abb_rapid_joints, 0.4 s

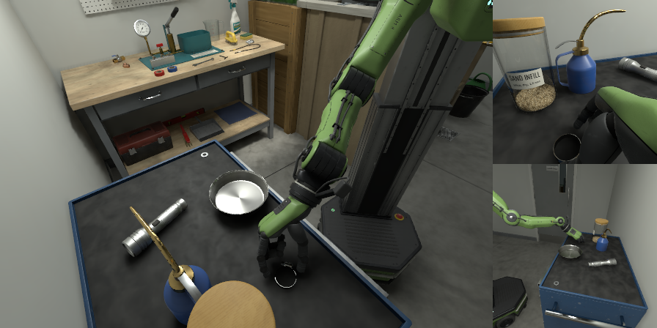R joints 31 27 56 -44 81, 673 -466 22, 56 17 -81, 29 -96 0, 34, tips 14 13 124, 15 80 126, 6 43 74, -10 40 66. Torso joints 865. Camera 895 -473 491, -73 -17 -66, -18 98 -6
MoveAbsJ [30.7,26.5,55.7,-43.8,80.8], vmax, fine, tool0;
g_MoveTo 33.8;
Set_thumb [14.4,12.8,124.1];
Set_index [15.0,79.9,125.7];
Set_middle [6.4,43.1,73.6];
Set_ring [-9.8,40.3,65.9];
Set_torso [865.2];

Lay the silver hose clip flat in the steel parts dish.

MoveAbsJ [32.3,25.8,51.8,-41.1,79.4], vmax, fine, tool0;
g_MoveTo 34.1;
Set_thumb [14.1,13.0,124.1];
Set_index [15.0,80.1,125.7];
Set_middle [6.4,43.2,73.3];
Set_ring [-9.8,40.4,65.5];
